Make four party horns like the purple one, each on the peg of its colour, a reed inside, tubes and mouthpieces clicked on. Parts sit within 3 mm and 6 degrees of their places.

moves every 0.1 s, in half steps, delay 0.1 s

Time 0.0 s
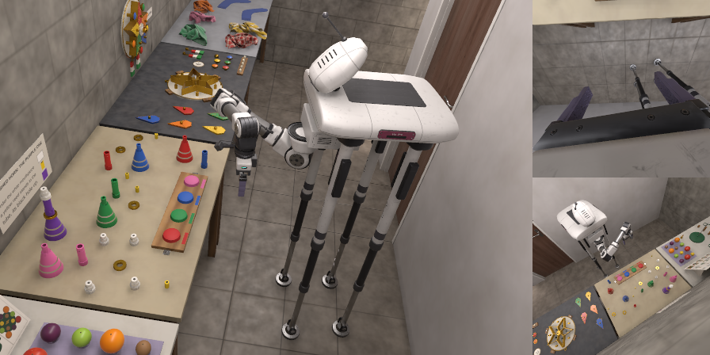C539 R508745538500600499492501600110e487716622

hold
R500494500
R500482500e500482500
R500466500e500464500
R500452500e500454500
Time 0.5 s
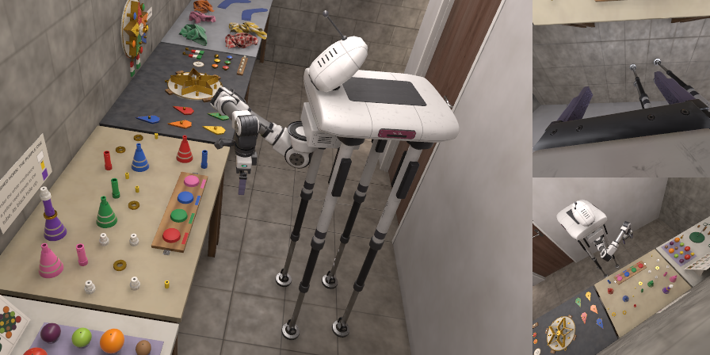C539 R508742538500600499492501600110e487714622

R500446500e502452498
R500452500e502456498
R500462500e500460500
R500464500e498462500
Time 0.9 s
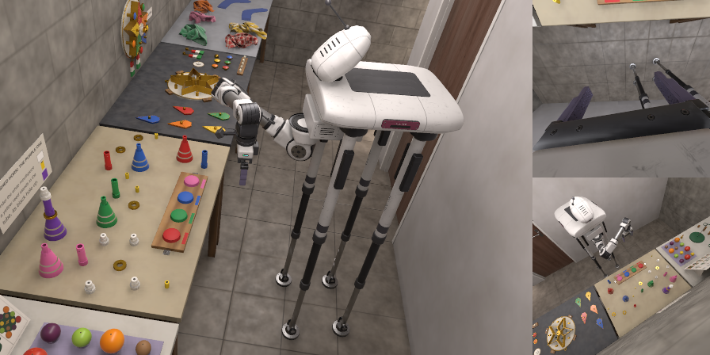C539 R508732538500600499492501600110e488704622

R500470500e498462502
R500484500
hold
hold
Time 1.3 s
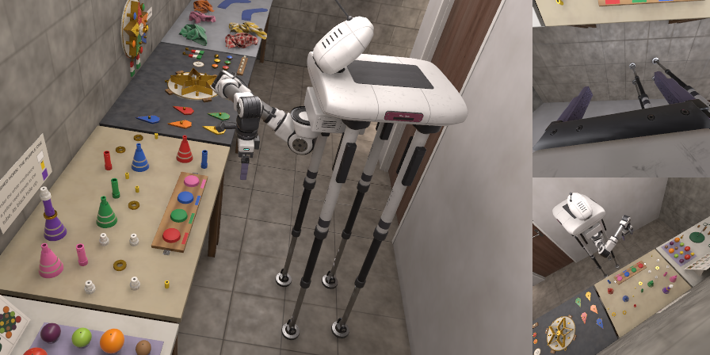C539 R509727538500600499492501600110e487697622

hold
hold
hold
B502502499
B504506498
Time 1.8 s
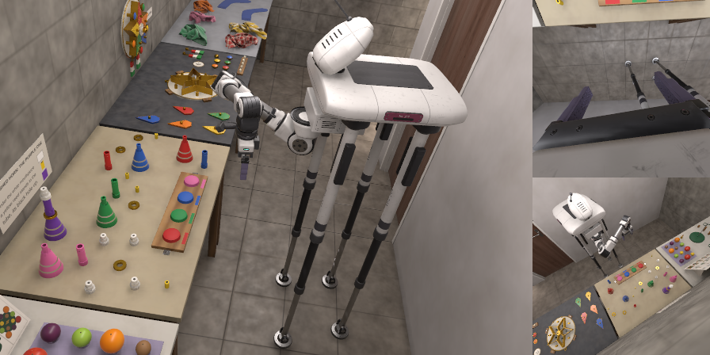C539 R508727538500600499492501600110e487697622

B508512496
B512517494
B515522492
B518526490
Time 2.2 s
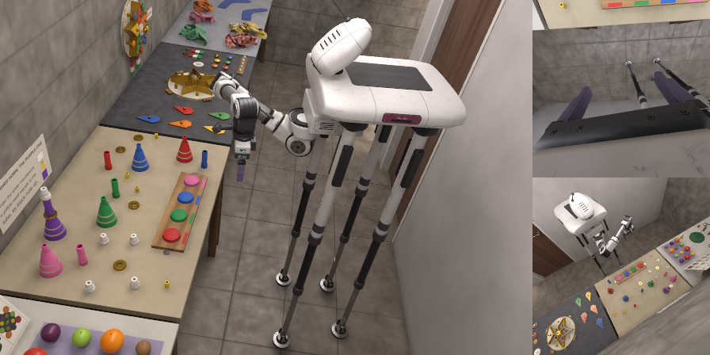C539 R505726535500600499493501600110e485697619

B521530488
B523533487
B525536487
B527539486
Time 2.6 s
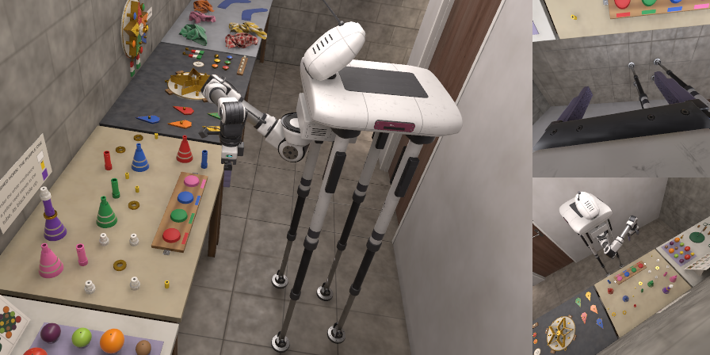C539 R495727526500600499497501600110e477697611

B529541485
B530542484
B531543484
B530543483
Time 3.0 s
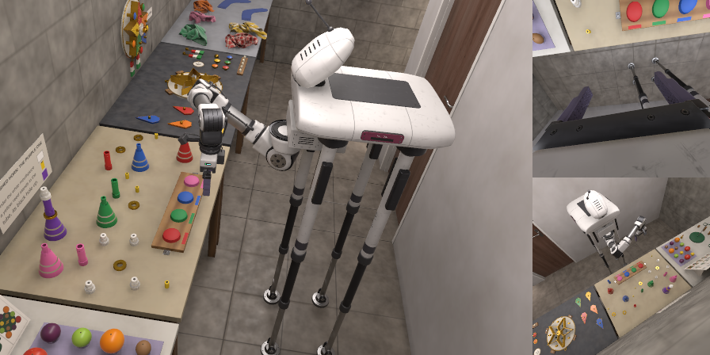C539 R482727515500600499500501600110e467697599

B530543484
B529542484
B528540485
B527537486
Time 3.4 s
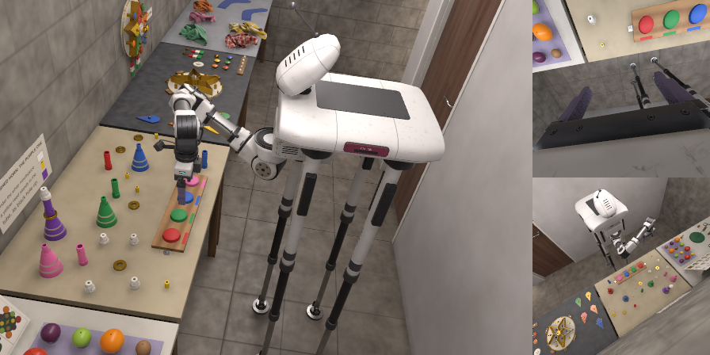C539 R464727502500600499506501600110e455697587

B525534487
B522531488
B519528489
B516524491
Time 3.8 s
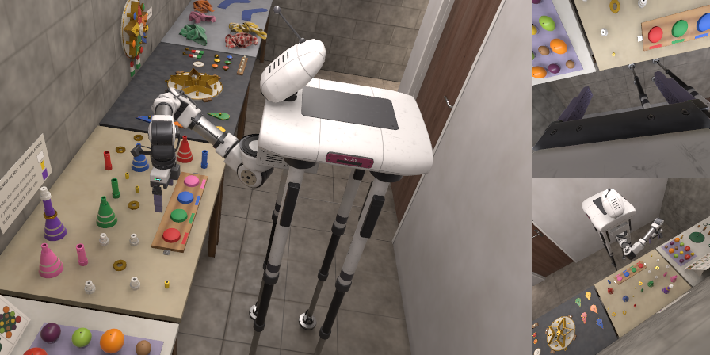C539 R450727493500600499510501600110e444697579

B513520493
B510515495
B507509497
B503504498
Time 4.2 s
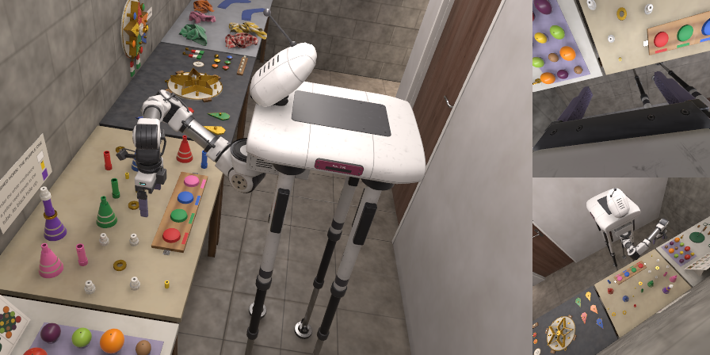C539 R442727487500600499512501599110e438697573

hold
hold
hold
hold
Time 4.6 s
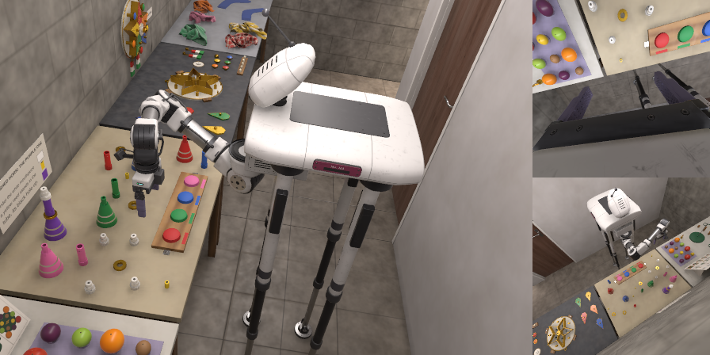C539 R441727487500600499512501599110e438697573

R496492500
R488488502
R466508502502498498500
R440534503502496498460
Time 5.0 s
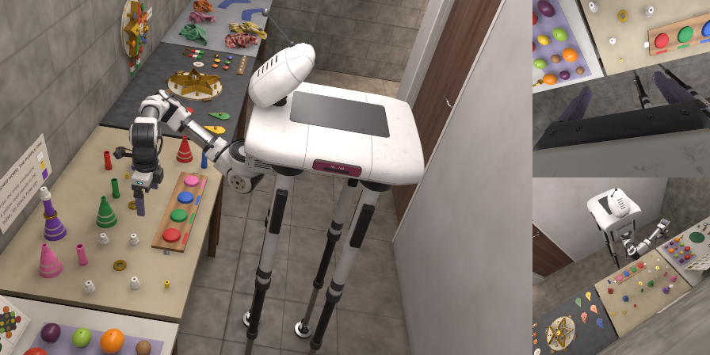C539 R440725487500600499512501599110e438697573

R422550505500496500460
R414556505500496502460
R412560505500496500500
R410562505500496500500
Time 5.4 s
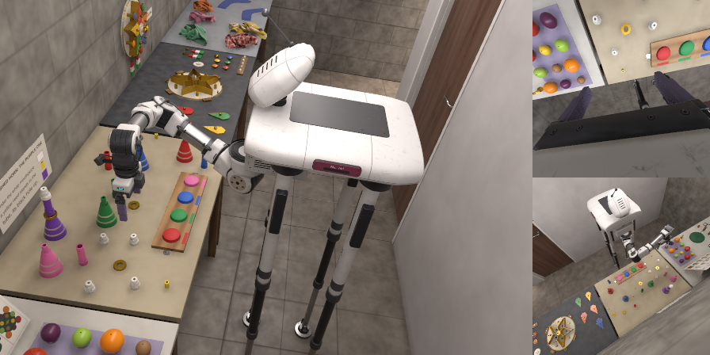C539 R425734488500600500510500600110e434705573

R410562505500496502460e494520502
R410560505500496502462e500500500
R410558505498496502500
R410558505498496502500
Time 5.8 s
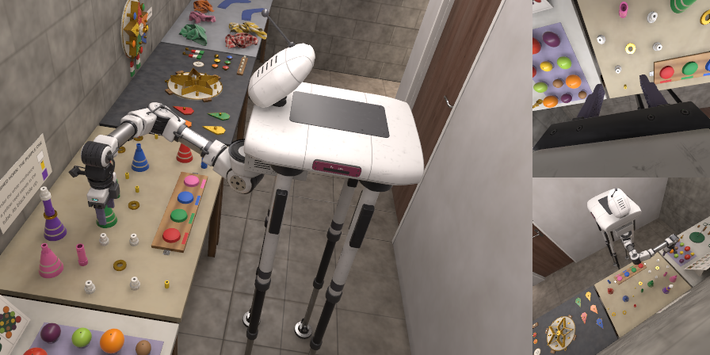C539 R406748489501600501507499600055e432710573

R408562505500496502500
R408560503500496502500
R410560503500496502500
R410560505500494502500
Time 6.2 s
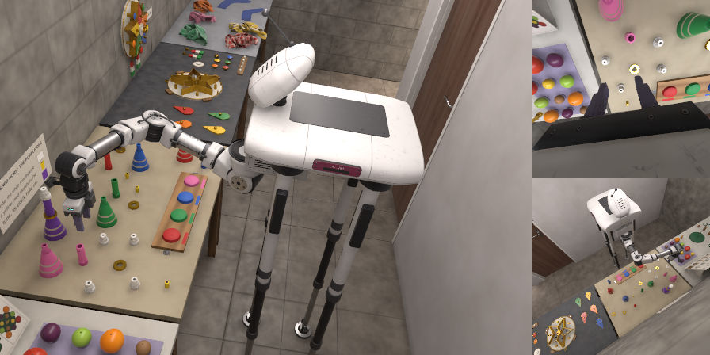C539 R386761490501600500504500600046e428717569

R408560505
R408560503498496502500
R410558503498496502500
R416554503500496502500
